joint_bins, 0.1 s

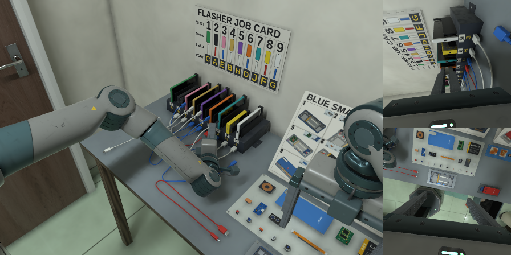R joints 91 57 -61 118 -75 116 -115, 490 -326 287, 0 0 -100, 0 -100 0, 128. L joints 84 6 -125 82 12 -105 40, 806 136 97, 85 53 -4, -2 -5 -100, 12. Torso joints 657. Base. Camera 156 -312 756, 59 50 -64, 64 -77 -1

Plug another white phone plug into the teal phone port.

128 128 128 128 128 128 128 255 127 127 127 125 128 128 127 0 128 128 128 128
